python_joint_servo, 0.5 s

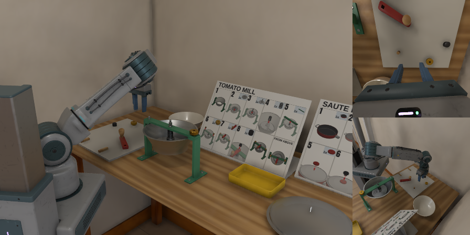R joints -127 -58 -109 81 -55 80 51, 622 -155 123, -1 0 -100, 52 85 0, 43. Torso joints 430. Camera -849 -505 656, 93 11 -36, 12 -99 0
arm.servo_j([-2.216, -1.014, -1.896, 1.414, -0.951, 1.396, 0.885])
arm.gripper.move(0.043)
torso.move(0.430)

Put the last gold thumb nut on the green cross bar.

arm.servo_j([-2.425, -1.187, -1.923, 1.219, -1.082, 1.402, 0.484])
